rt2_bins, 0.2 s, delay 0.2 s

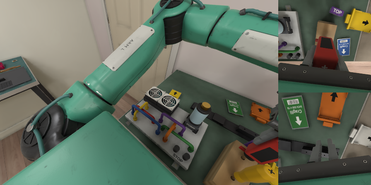R 685 -209 113, 0 0 -100, 39 -92 0, 16. L 410 -144 178, 0 0 -100, -17 -99 0, 42. Base. Camera 115 53 472, 51 48 -71, 68 -73 0

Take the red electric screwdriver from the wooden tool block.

0 128 128 128 128 128 128 219 128 127 158 128 128 128 204 128 128 128
